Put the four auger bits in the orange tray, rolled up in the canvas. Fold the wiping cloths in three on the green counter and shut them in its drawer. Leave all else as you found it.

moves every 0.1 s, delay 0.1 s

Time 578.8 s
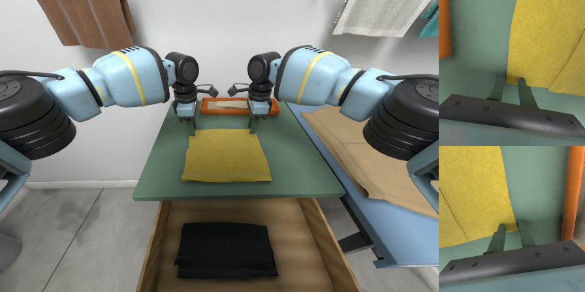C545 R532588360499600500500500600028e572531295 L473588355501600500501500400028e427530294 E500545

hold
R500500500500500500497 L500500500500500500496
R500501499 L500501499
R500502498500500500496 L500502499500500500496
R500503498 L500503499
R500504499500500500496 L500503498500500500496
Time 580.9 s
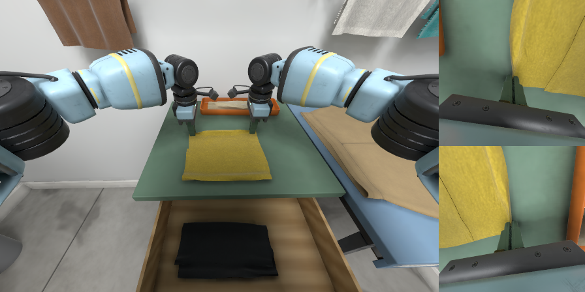C545 R532588358499600501500499600002e575531294 L473589353501600501501501400002e424530293 E500545

hold
hold
R500500499502500499500 L500499498502500500500
R500495499504500499500 L500495498505500500500
R500491498506500500500 L500491498506501500500
R500488497506500500500 L501489497506501500500
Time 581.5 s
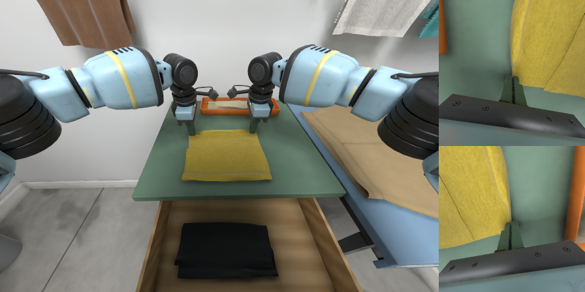C545 R532587357500600506500494600002e578529293 L473587352500600506501506400002e421528292 E500545

R500487496506499500500 L501488497506500501500
R500488496506499500500 L500488497506500500500
R501487495507500500500 L500488496506500500500
R501486494507500500500 L500487494507500500500
R501486491507500500500 L501487492508500500500
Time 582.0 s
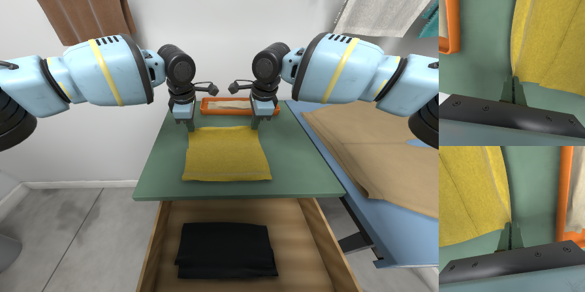C545 R532580354500598518499482598002e586524291 L474581350500598518500518402002e415524290 E500545

R501485490508500500500 L500487491508500500500
R501486489508500500500e515486491 L500488490508500500500e488488493
R501487488508500500500 L500489489508500500500e490486493
R501489487508500500500 L500490488508500500500e488488492
R501489486509500500500 L501490487508500500500e489491493
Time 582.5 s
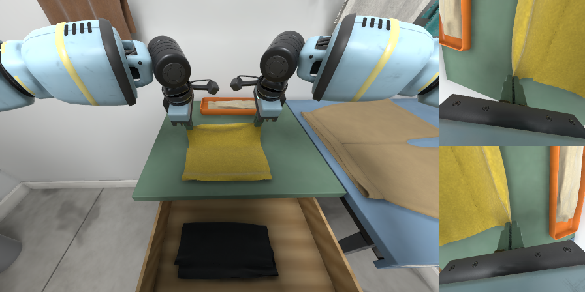C545 R533573349500595531499469595002e592518287 L474574345500595532500532405002e409518287 E500545

R501490484509500500500 L500491486509500500500
R501491483509500500500 L500492484509500500500
R501493482509500500500 L500494483509500500500
R501496482510500500500 L501496483509500500500
R502498483509500500500 L500499483509500500500
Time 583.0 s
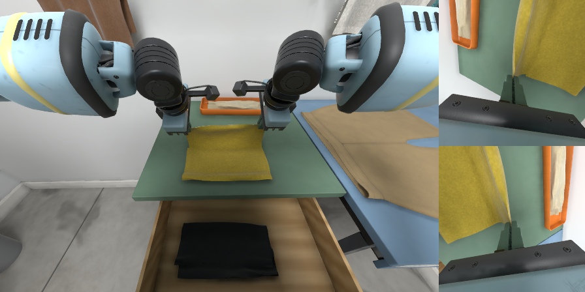C545 R533568340500588547499453588002e600514282 L474570337500588547500547412002e403514283 E500545

R501501483508500500500 L500501483508500500500
R501502482508500500500 L501503483508500500500
R502503482508500500500e507497494 L501504483507500500500
R502504483508500500500 L501504483507500500500
R501505483507500500500 L500504484507500500500e501498499
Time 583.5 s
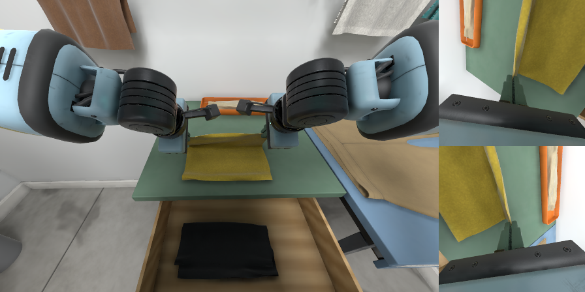C545 R533569329500579561499439579002e606513278 L475571327500579561500561421002e400513281 E500545

R501507484506501500500 L500506484507500500500e501496499
R502508484505501500500 L500507484505500500500e503498500
R501510485505500500500 L500509485505500501500e503503503
R501511485505500500500 L500510486505499501500e504505505
R501512487505500500500 L500510487504499500500e505504504
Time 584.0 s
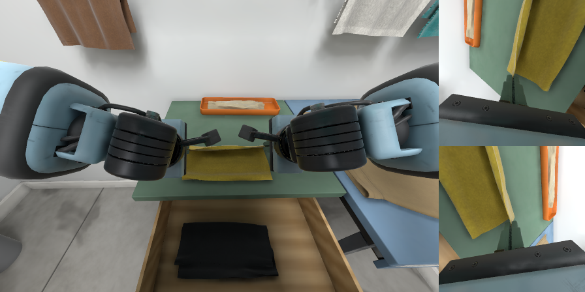C545 R534573321500573568499432573002e607514277 L475575319500573568500568427002e400513281 E500545

R501512488504500500500 L500510488504500500500
R501511489503500500500 L500509490503500500500
R501509491502500500500 L500509491502500500500
R501510492502500500500 L500509492502500500500
R501510493 L499509493
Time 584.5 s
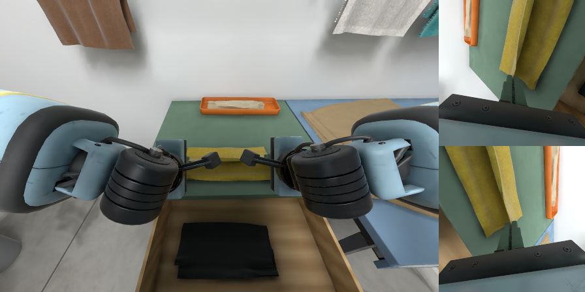C545 R534578315499569572499428569002e607517279 L475579313500569572500572431002e403515283 E500545

R500509494502500500500 L499509494501500500500
R500508495 L500508496502500500500
R501506497
L500501499
hold
